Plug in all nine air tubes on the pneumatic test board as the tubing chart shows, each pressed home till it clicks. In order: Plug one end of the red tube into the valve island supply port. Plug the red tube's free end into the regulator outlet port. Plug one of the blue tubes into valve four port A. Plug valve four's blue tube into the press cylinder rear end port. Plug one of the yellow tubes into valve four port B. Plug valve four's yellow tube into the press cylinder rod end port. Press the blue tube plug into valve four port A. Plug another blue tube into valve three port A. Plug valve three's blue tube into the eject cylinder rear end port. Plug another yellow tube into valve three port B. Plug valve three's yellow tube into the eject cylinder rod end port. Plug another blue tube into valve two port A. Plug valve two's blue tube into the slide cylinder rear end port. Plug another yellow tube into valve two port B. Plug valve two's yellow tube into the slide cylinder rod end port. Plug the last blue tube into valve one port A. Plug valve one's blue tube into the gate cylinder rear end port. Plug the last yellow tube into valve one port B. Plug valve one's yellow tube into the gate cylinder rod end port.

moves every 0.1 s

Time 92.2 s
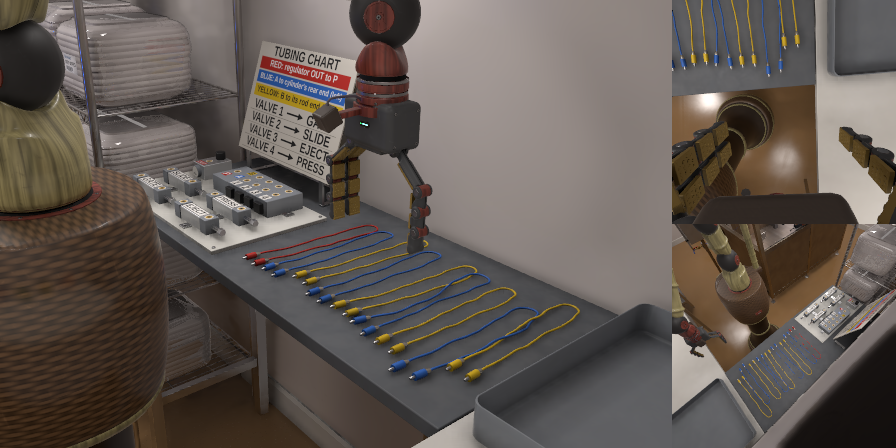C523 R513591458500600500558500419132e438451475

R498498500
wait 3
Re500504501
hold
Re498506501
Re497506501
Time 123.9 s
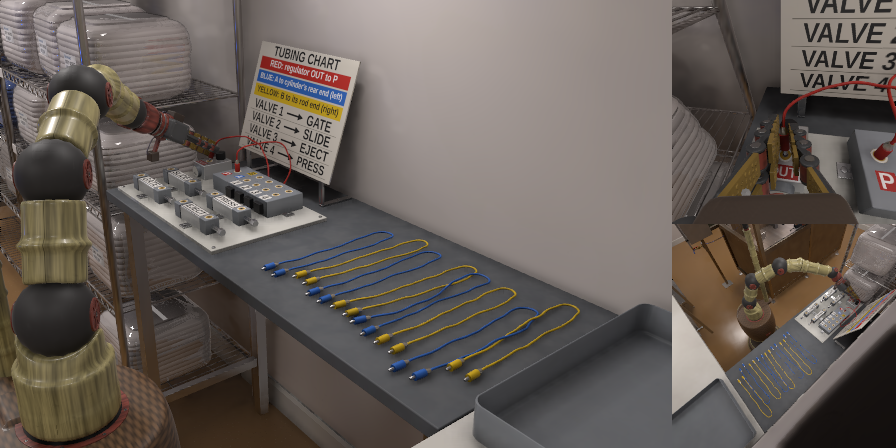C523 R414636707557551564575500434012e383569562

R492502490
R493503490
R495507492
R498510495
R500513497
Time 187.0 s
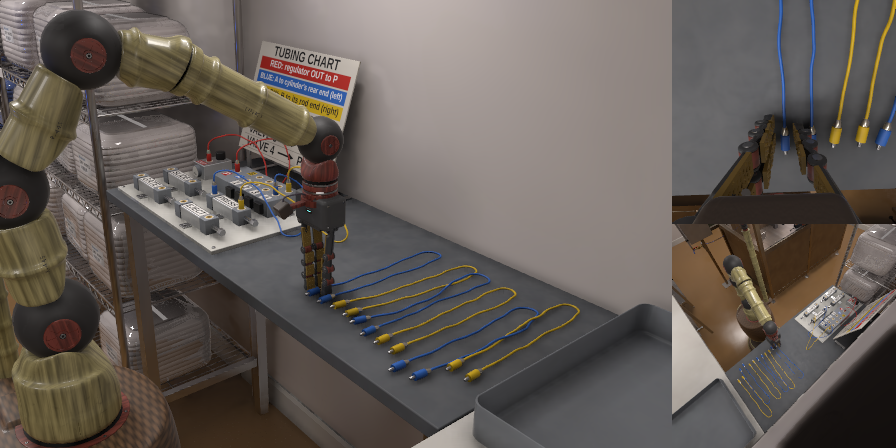C523 R492653542500600500562500421024e409539498

hold
R499499499500500500476
hold
hold
hold
hold
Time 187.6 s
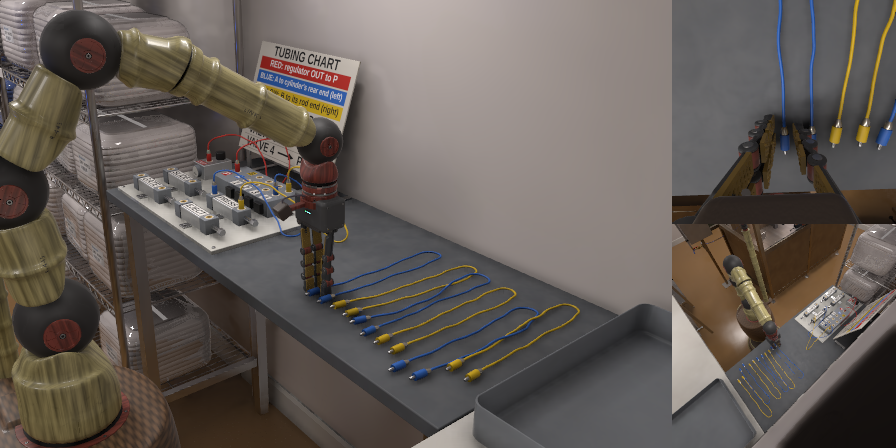C523 R492654542500600500562500421022e409539498

hold
hold
hold
hold
hold
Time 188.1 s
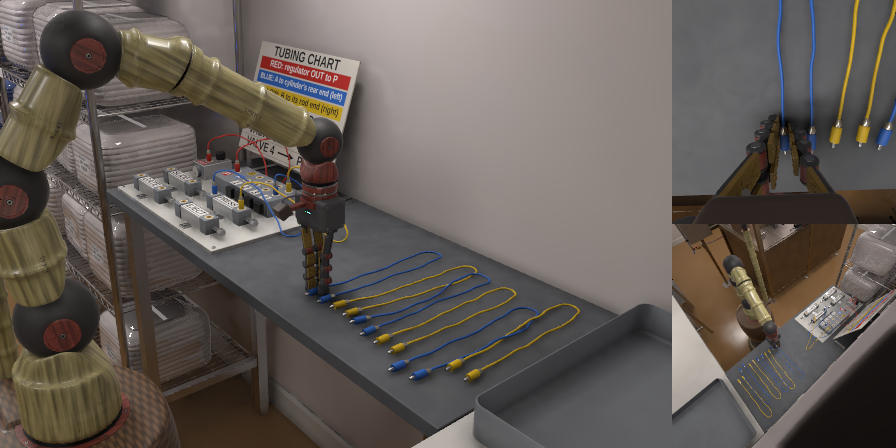C523 R492654542500600500562500421011e409539498

hold
hold
R499490500501500499500
R499479502501500498500
R498463504502500497500
R497453506503500496500
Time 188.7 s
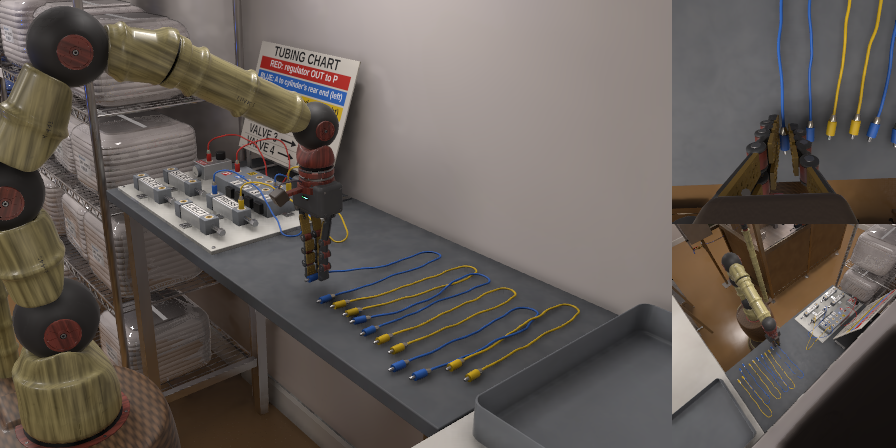C523 R492644543504600502562499421011e405538496

R496444509504500495500
R495441511505500495500
R494442519505500494500
R492447527506500494500
R488457538506500493500
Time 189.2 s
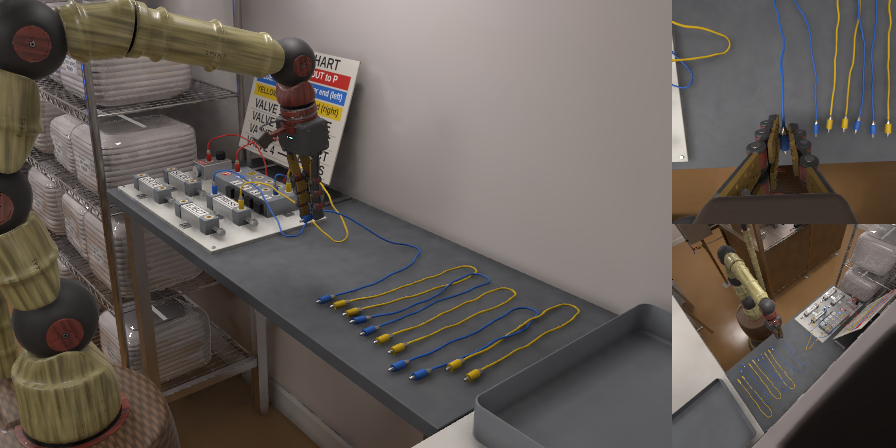C523 R489617553514598510561499421011e393535490

R486465546507500492500
R483475552507500492500
R483481555508499492500
R483485556507499492500
R483487556507499492500
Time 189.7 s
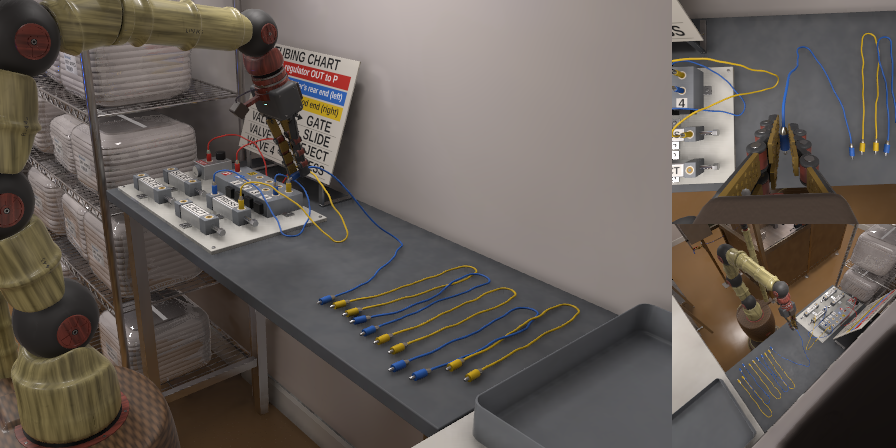C523 R481606580528594520561498421011e391534489

R482487557508500492500
R482487557508500493500
R482488556508499493500
R483488556508499492500
R483488556508499492500
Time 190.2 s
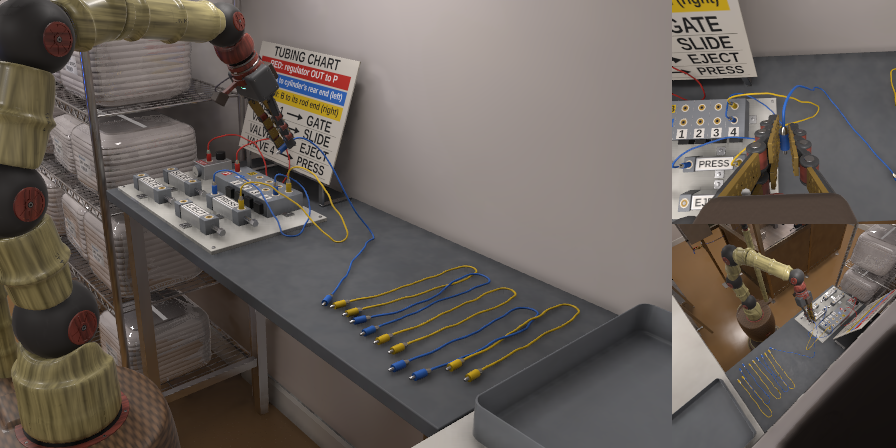C523 R472601609540586530561499421011e393535496

R483487557507499492500
R483487557507500492500
R483488557507500492500
R482493556508499491500
R483502554509499491500
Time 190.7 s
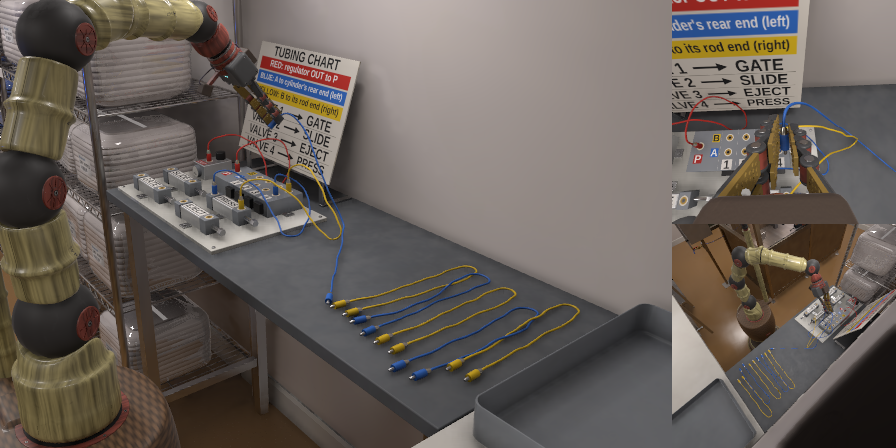C523 R464596638552576539561499421011e396537510

R485520546509499490500
R489537536508499490500
R493551520508499491500
R496556507507499493500
R498557499506499494500
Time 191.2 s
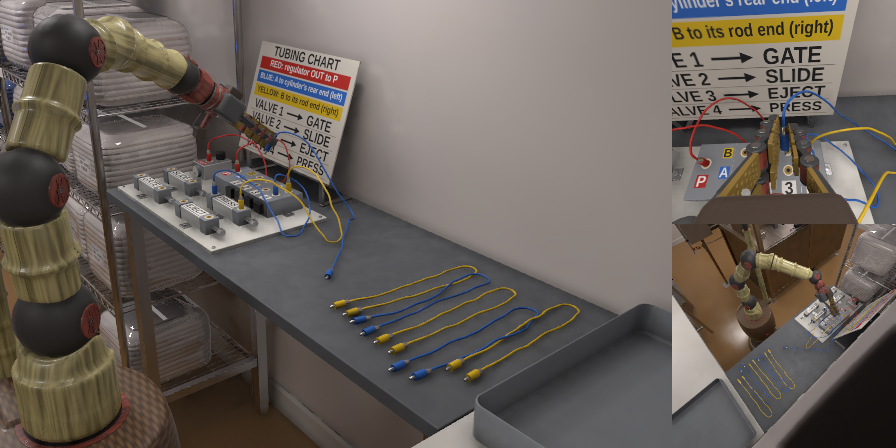C523 R459617652562562548562500421011e396543519

R500553496504500495500
R500543497503500496500
R500530497502500497500
R499513498
hold
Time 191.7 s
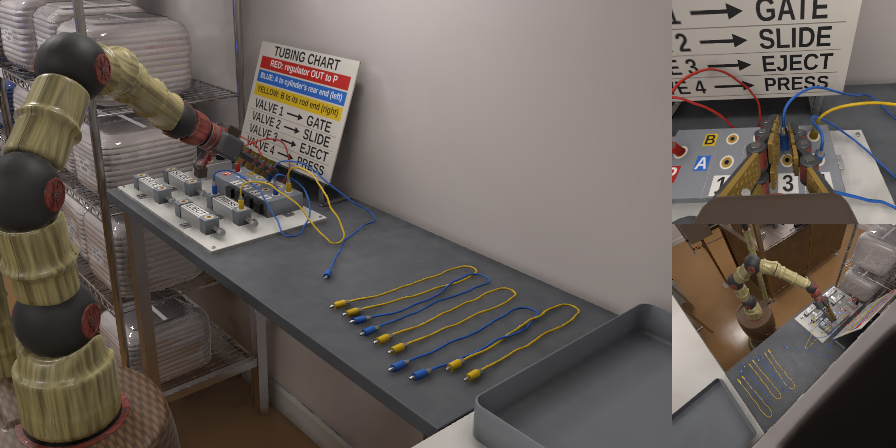C523 R459633651565557551562500421011e396550523

R500499498
hold
hold
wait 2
R500497498
hold
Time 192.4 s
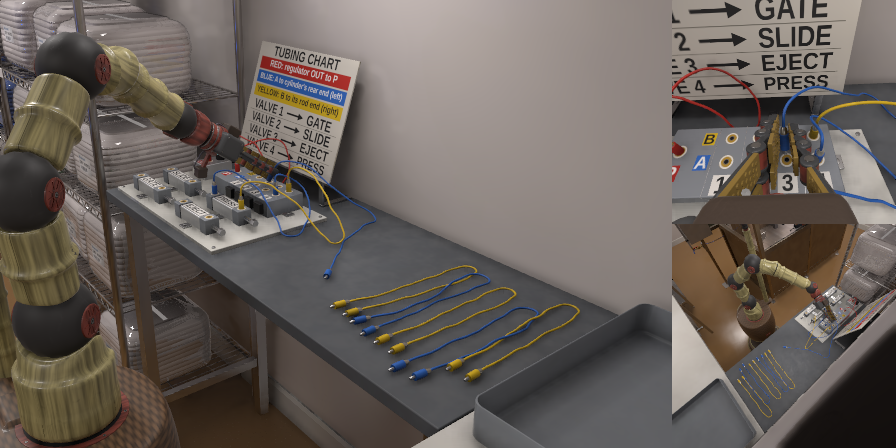C523 R459633651565557551562500421011e396550523

R500497498
hold
hold
R501503499
R501507499
R500509497
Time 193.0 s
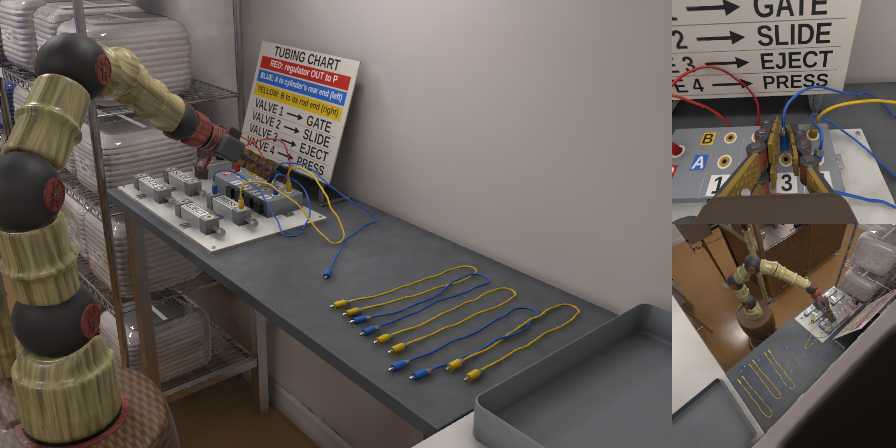C523 R460635651565557550562500421011e396551523

R497505496
R496503495
R495503495
R496502495
R494502494
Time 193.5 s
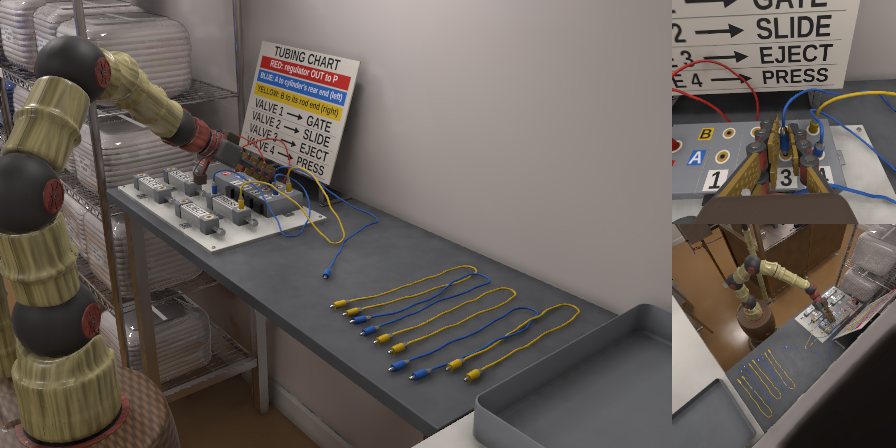C523 R459636650565556551562500421011e395551523

R493501493
R492501492
R492502492
R494503493
R497506495
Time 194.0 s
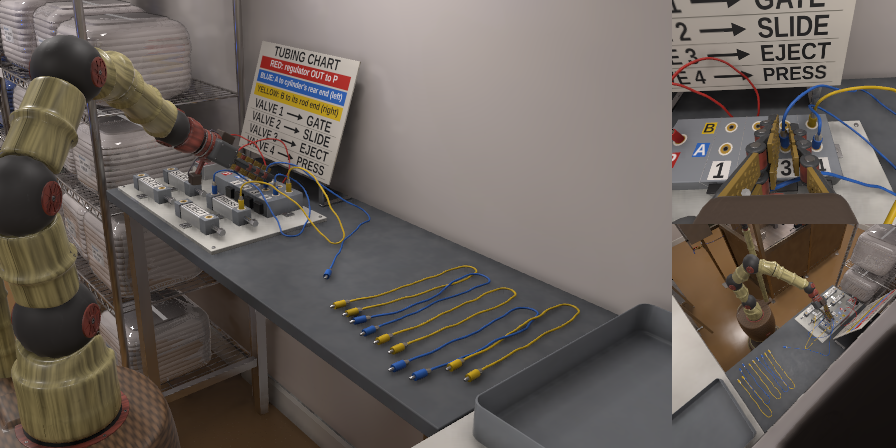C523 R456636648565556551562500421012e394551521

R499509497
R499512497
R499513497
R499513497
R499509497
